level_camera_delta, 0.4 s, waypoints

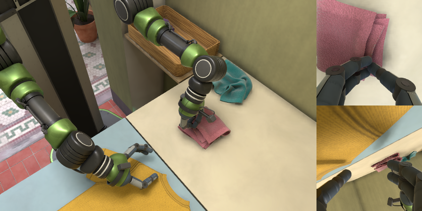R -28 731 333, 74 53 40, -28 -29 91, 60, tips 0 -39 146, 12 38 147, -12 38 147. L 111 730 479, 10 99 8, -74 12 -67, 0, tips 0 6 146, 12 -4 147, -12 -4 147. Base. Camera 776, 0 79 61, 100 0 0

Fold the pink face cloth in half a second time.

R500500500500500500501t500500500i500500500m500501500 L502498501499501502500t500498498i500502499m500502499 B500500500
